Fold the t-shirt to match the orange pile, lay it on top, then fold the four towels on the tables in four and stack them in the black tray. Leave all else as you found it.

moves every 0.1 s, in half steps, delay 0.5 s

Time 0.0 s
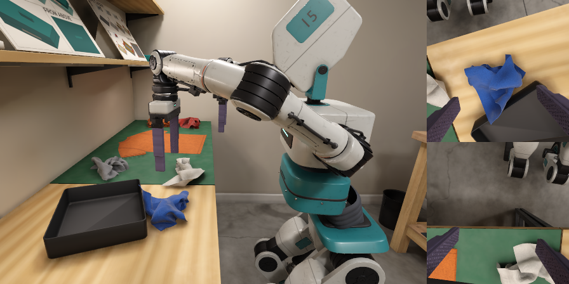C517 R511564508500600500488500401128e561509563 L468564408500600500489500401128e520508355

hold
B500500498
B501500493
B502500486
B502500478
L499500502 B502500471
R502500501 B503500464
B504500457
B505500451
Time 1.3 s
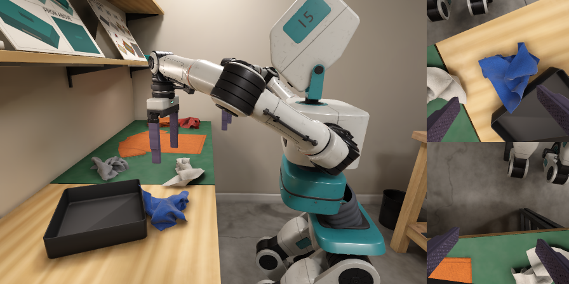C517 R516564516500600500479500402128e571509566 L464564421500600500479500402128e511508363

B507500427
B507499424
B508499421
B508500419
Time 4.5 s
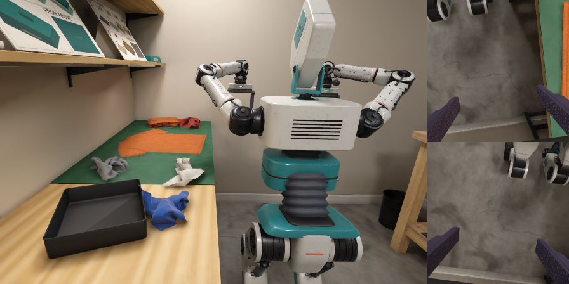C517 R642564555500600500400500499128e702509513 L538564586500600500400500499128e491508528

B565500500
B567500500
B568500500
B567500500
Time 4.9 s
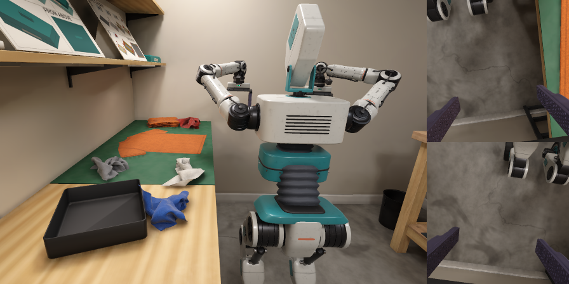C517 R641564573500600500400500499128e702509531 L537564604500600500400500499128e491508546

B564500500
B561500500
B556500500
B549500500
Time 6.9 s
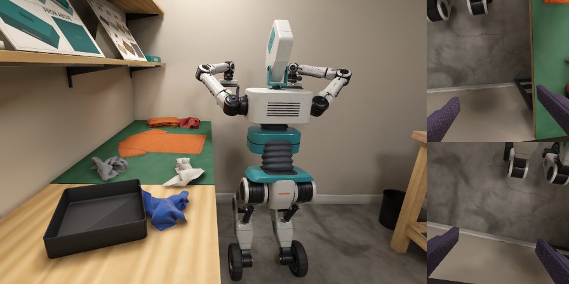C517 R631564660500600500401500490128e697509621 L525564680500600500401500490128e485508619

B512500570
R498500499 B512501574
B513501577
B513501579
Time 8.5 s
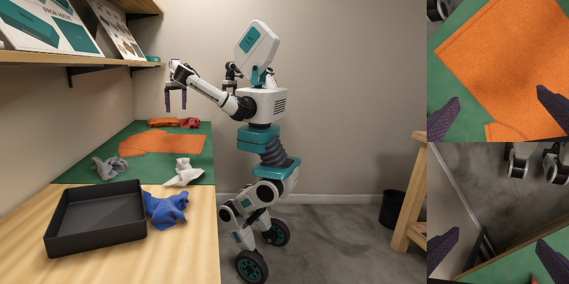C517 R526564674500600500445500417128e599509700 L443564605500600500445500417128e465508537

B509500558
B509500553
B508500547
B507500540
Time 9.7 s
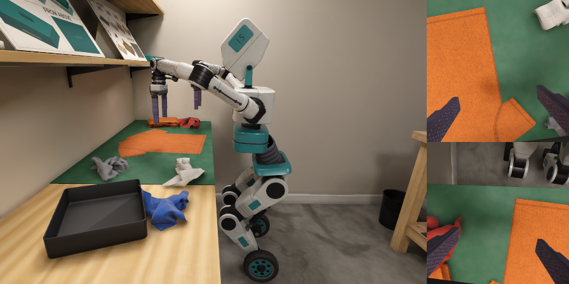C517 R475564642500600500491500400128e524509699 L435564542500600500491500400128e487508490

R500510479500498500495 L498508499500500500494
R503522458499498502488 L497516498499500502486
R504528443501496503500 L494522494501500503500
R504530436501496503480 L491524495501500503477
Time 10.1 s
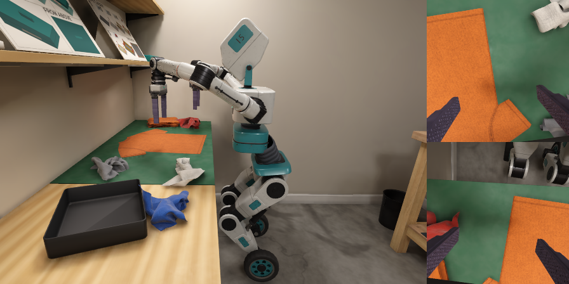C517 R473564641500600500493500400128e520509698 L435564540500600500493500400128e489508489

R505534430499494502500e467486461 L491528495501500503500
R505538425499494502491e464486454 L489530496501500503487
R506538421499494502500e459488450 L485530494501500503500
R504538415498494503489e456490443 L483532493500500504487
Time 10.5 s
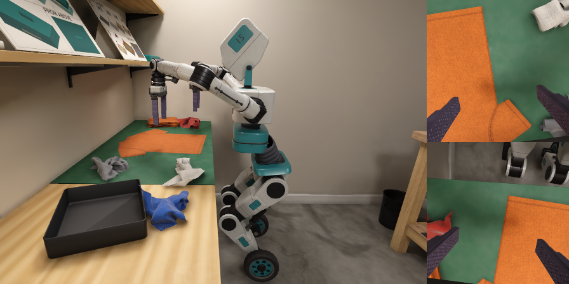C517 R473567635499600500494500400127e518509697 L434566540499600500493500400128e489509489

R505538413498494503500e457494437 L482534492
R505540413498492503489e457496433 L480532491500500504489
R505538413498492503500e460498427 L478532490500500504500
R506536412498492503489e462500424 L477532492500500504495
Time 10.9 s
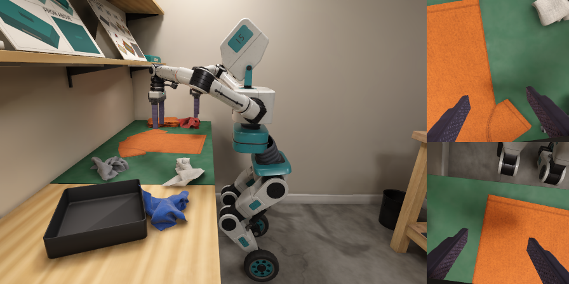C517 R475575620498600501498501400099e510506688 L432572538497600500493500400094e488512487

R506536412498492503500e466504421 L474532490501500503500
R504534415498492503492e472506423 L471532491502500505495
R506530419498492503500 L467532489
R507528422498494503496 L466530488500500504496
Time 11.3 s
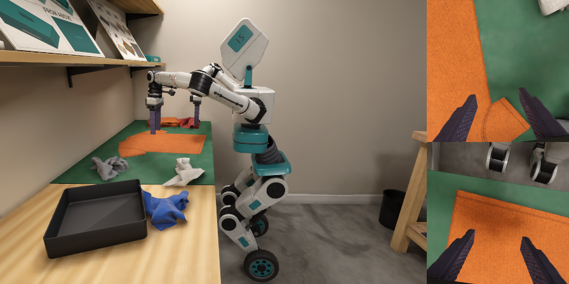C517 R475583601495600500504500400077e501504674 L428579537494600500493500400070e487514486

R504526424498494503500 L463528488
R503524429499494502497 L461528487500500504496
R504522431499494502500 L461526487
R505520434498494503496 L459526486500500504496
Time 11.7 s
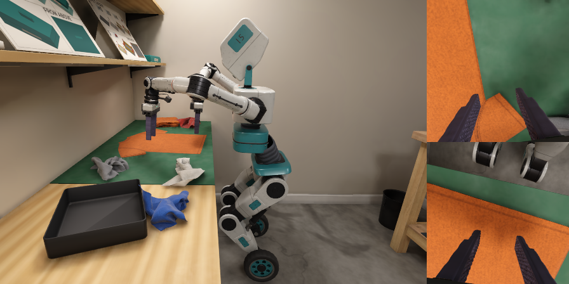C517 R477591582493600500510500400058e493504656 L422586535491600501493500400060e485518486

R505518441498494503500e502510444 L458524488500500504500
R503516445499494502497e504510447 L458522488500500504497
R503514449499494502500 L460520489
R504512456499496502500 L463516488501500503500
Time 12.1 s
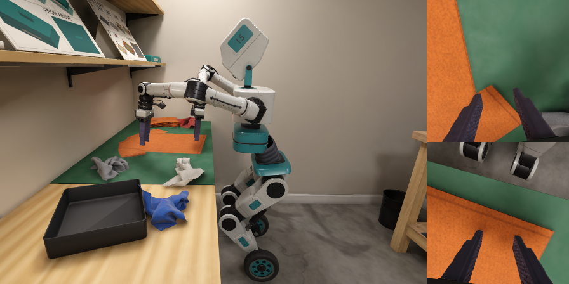C517 R478596566492600499514501401051e489508640 L414593532489599501493500400052e482522487

R503508474e491526488 L478510494
R500502491497498501500e480538507 L492502498
Re476546514
R499500502500500500497e478550511 L500498500499500502497
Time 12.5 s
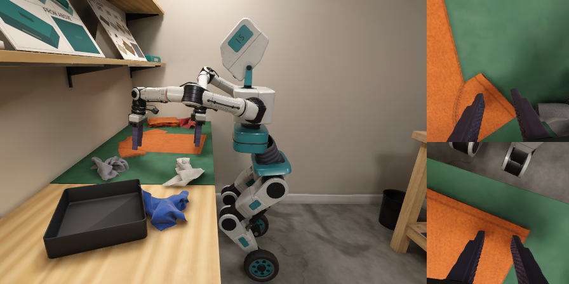C517 R479600553490599499518501402044e489511626 L405598529487599501493500400045e479526491

R500502491e485548498 L492504498
R501506478499498502500e494534483 L478510494501500503500
R502506476e497526480 L478510494
Re495526493 L489504496
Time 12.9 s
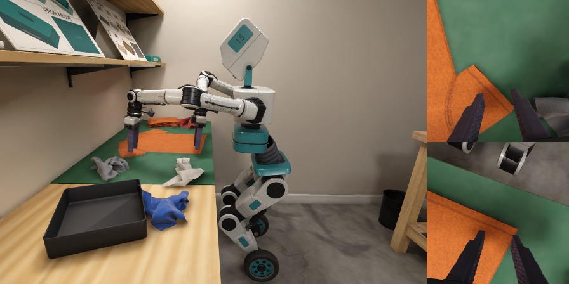C517 R479602548489599498520500402044e488517622 L401600528486599501493500400045e477529494

Re493530501
R500500496500498500500e495530497 L494502499500500500495
R501504487e500520488 L484506496
R501504482 L482508495
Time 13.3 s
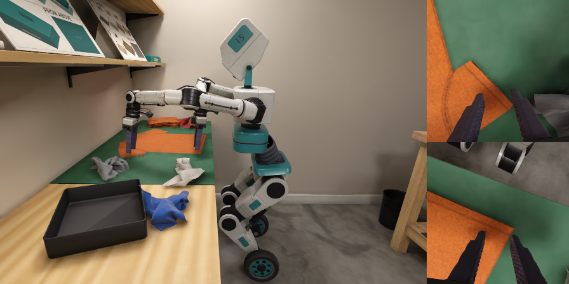C517 R479602545489599497521500402041e484526622 L398601527485599501493500400045e477530495

L490504497499500502500
hold
R500500500499498502500
hold
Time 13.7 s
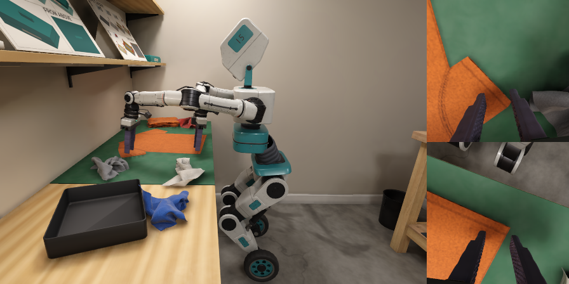C517 R480603543489599497522500402041e483532621 L396602527485599501493500400040e476531497

R500500500500500500500
R500502500 L498504499
R500508500 L495510497
R497514501 L493516496
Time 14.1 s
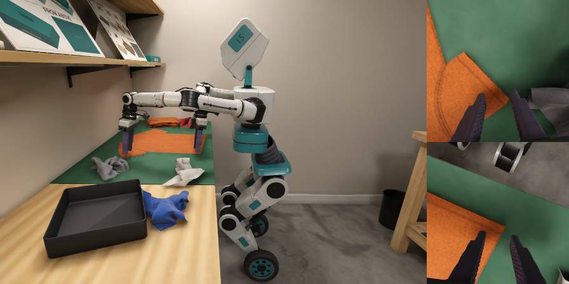C517 R480603542489599497522500403041e484533618 L394602526484599501493500400040e475532499

R497514501 L492518498
R497510501 L494514499
R500506500 L497508498
R500502500
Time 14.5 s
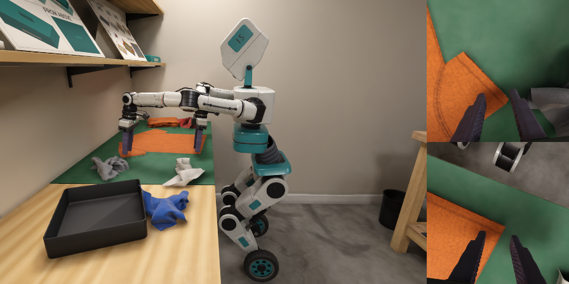C517 R480603541488599497523500403041e484533618 L394603526484599501493500400040e475532499

hold
hold
R500502500 L500502500
L500504500
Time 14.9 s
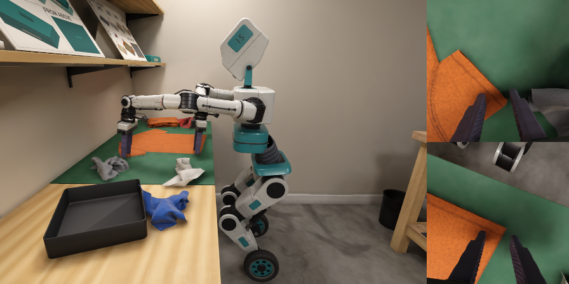C517 R479606542489599497523500403041e483535618 L392606525484599501493500400040e474535500

R500504500 L498508499
R500504500 L498510499
L499510502
R498502499 L497510501
R498504499 L497512501
hold
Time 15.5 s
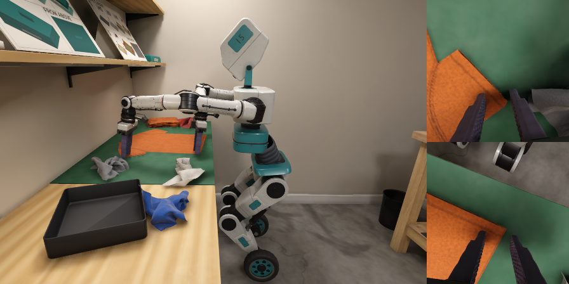C517 R479606542489599497523500403041e483535618 L392607525484599501493500400040e474535500

L500510500
hold
hold
R498502499 L500510500500500500500
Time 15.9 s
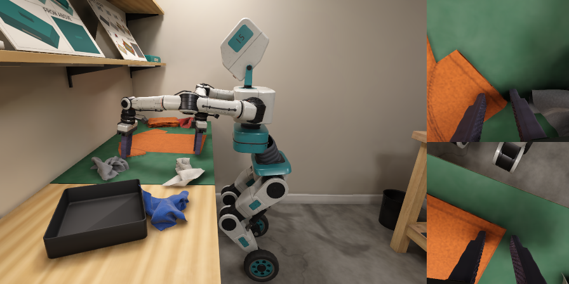C517 R479607542488599497523500403041e483535618 L392608525484599501493500400040e474536501

R497504501
hold
R497504501
hold
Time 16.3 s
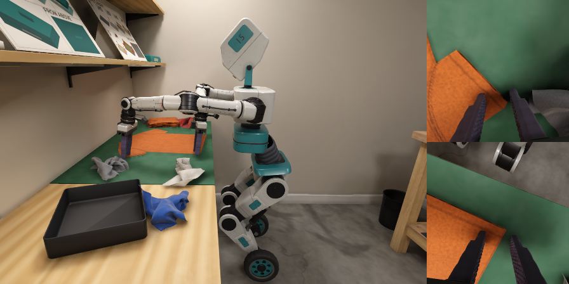C517 R479607542488599497523500403041e483535618 L392608525484599501493500400040e474536501

hold
R499504502500500500490 L499510502498500499491
R497504505 L499510506
R497504510500500500481 L499510511500498500482
R495504513 L501510514
R498504508500500500490 L501510514500500500474
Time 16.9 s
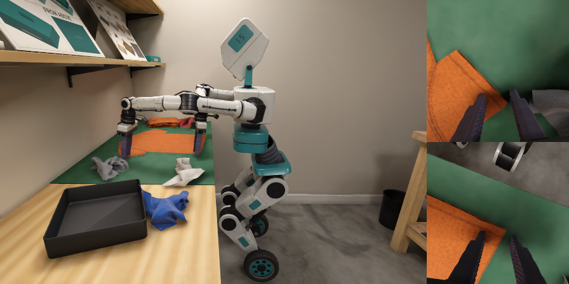C517 R479608542489599497523500403041e483536618 L392608525484599502493501400040e474536500

R497506510 L500510504
R498504508500500500494 L501510507498500499493
R498504512500500500494 L501510510498500499493
R497506510 L501510507
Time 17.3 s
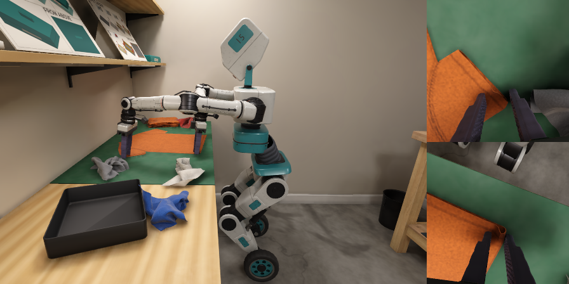C517 R479608543488599498523500403022e483535619 L392608526484599502493500400039e474536501

L501510507500500500495
hold
L501512503
hold
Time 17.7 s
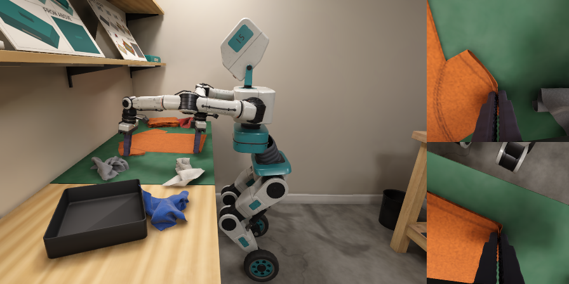C517 R478608545488599498522500403004e482535621 L392608529484599502493501400004e474536502

hold
R499502506 L501500507
R499496506501502498500 L500488512
R501490507501504498500 L501474514
R501486507 L501464514499500502500
R501484507500504500495 L502460517501500503500
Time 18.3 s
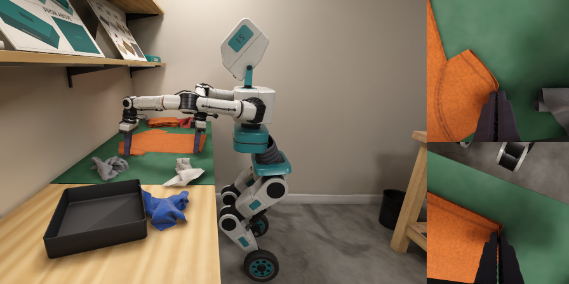C517 R478608545488599497523500403004e482535622 L392608529483599501494500400002e474536502

R501484510501506498500 L502460524501502503500
R502482513501506498500 L502458529501502503500
R501480514501508498500 L503458536500500504500
R501480519499510497500 L502458542500500504500
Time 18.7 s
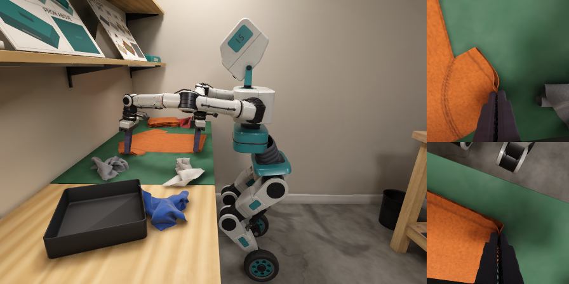C517 R478607547489599497521500402003e482535623 L392605531484599501493500400002e473534503

R502482522499510497500 L503458548500500504500
R501484523499512497500 L504460555502500505500
R502484524501514498500 L505464560501500507500
R501486526502516497500 L504470566501500507500
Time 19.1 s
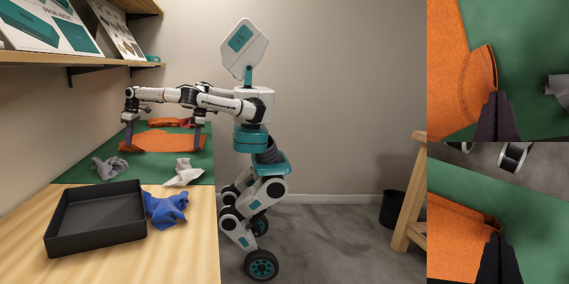C517 R478602549489599498517500401002e482533625 L393595537481598502493501400002e474530505

R502490529500516496500 L504476571500500509500
R502492533500516496500 L505482574501500510500
R502494533500518496500 L505488576501500510500
R503498531500518496500 L506496579502500508500
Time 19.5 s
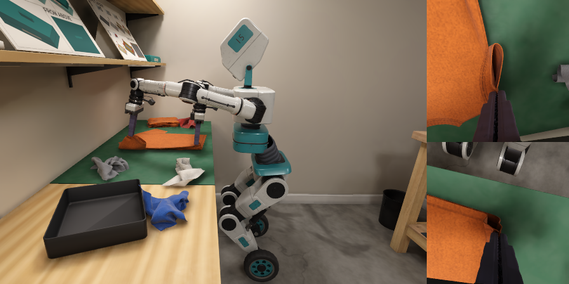C517 R478599553491600498509499400002e482531629 L393587547478597502493500400002e474525509

R502502533500518496500 L504504578501500507500
R502504533500516496500 L505510574501500507500
R503506531502516497500 L506516572501502510500e501500544
R503510527501516498500 L505524569501502510500
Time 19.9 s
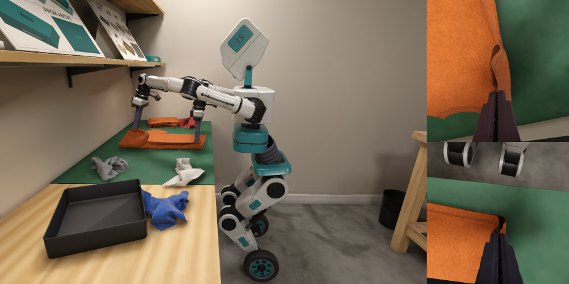C517 R479596559493600500497499400002e481529635 L395581562471596502493500400002e475522516

R501512526499514497500 L505528565501500507500
R501514523499512497500 L504534558501500507500
R502514522500512496500 L504536550
R501516519501512498500 L505540544502500505500
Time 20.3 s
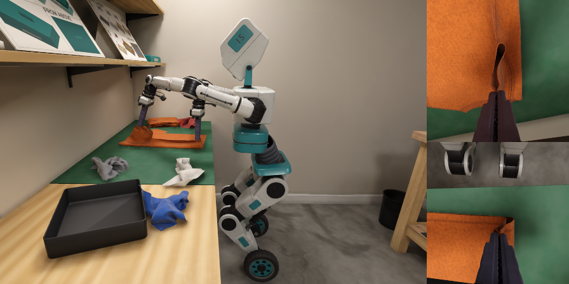C517 R479596567497600500483500401002e481530642 L396582581465594503493500400002e475522527

R502518517501510498500 L502540538502500505500
R502516513501506498500 L503540531
R500516509500504500500 L502538524501500503500
R500516509500504500500 L501536519
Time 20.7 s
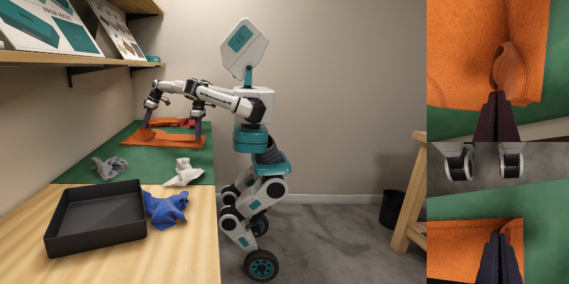C517 R480599573498600500473500404002e481531647 L397589594460592503492500400002e475525536

R501514507498504499500 L502534517501500503500
R502512505498504499500 L500532512
R500510504 L501526507499502502500
R499506502 L501516503
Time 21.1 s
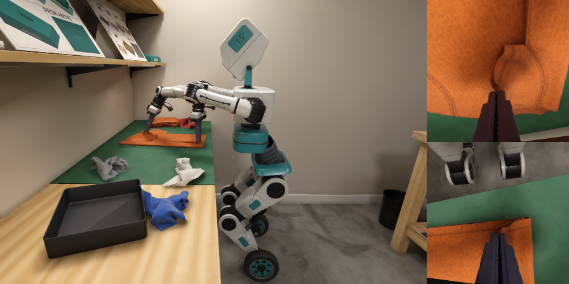C517 R480603576500600501467501406002e481533650 L398597602457590504493500400002e476530542

L501506503500500500500
R500502500
hold
hold
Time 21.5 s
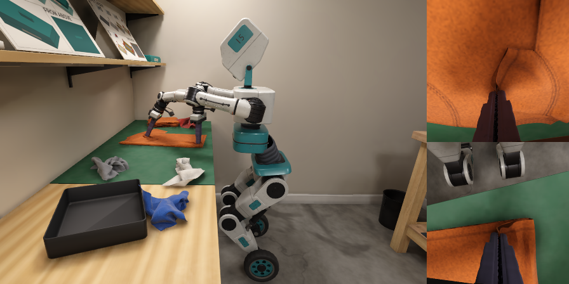C517 R480606578500600500464500407002e481535653 L398605605456590504492500400002e476534545

R500500500500502500512 L500500500500500500512
hold
hold
hold
hold
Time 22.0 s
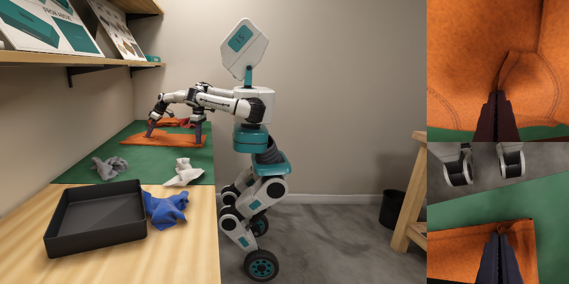C517 R480606578500600500464500407002e481535653 L398606605456590504492500400002e476535546

hold
hold
hold
hold
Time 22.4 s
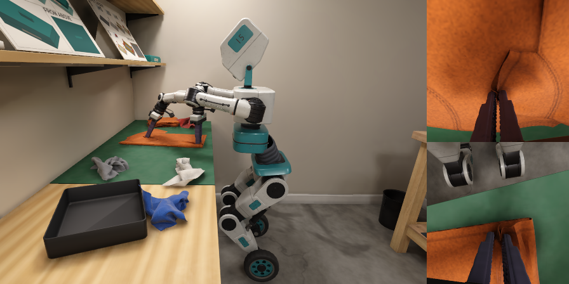C517 R480606578500600500463500407014e481535653 L398606605456590504492500400006e476535546

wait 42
R502500501 L499500502
R503500502500500500505 L497498505500498500505
R504498505 L498498508
R503498506500500500515 L500498509500500500515
R504498509 L500496509
R504496509500500500507 L501496507499500502521
R503494511 L501496507
R503494511 L502494508
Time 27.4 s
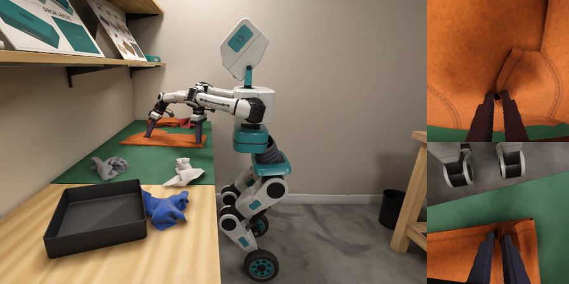C517 R481606578500600500463500407014e481535653 L398605606456590503493500400014e476535547

R502492513 L504488509
R503488515500500500503 L508484511
R503482520 L509480512
R502480522 L510480510500500500503
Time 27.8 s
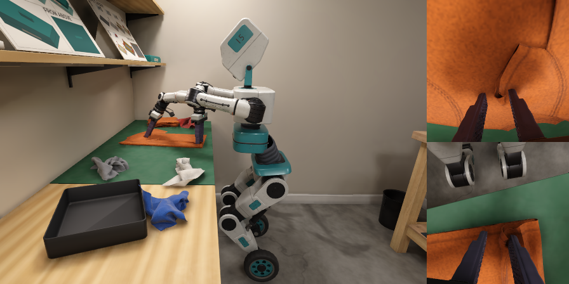C517 R481605580500600500463500407036e481535655 L398605608455589503493500400036e477536549

R501488514 L507488504
Le496510491
Le493520492
Le494522494
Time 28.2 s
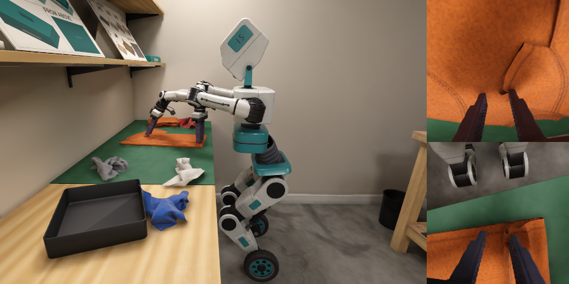C517 R482603583500600500463500407039e482534658 L399602610455589503493500400036e477535551

R502496505 L502496501
R502488517 L508490502e497504494
R501482531502498501500 L515482502501500498500e494500490
R500480546502496501500 L519482499500502496500
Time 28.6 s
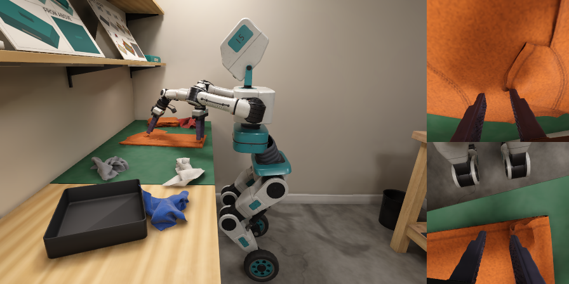C517 R482601586500600500463500407039e483532661 L400600611455589503493500400039e478534550

R496480560502494501500 L523482497499504493500
R491480573501494503500 L530484496498504492500
R488478583501492503500e539492577 L535486494498502492500
R484478590502492501500 L540486495500502491500
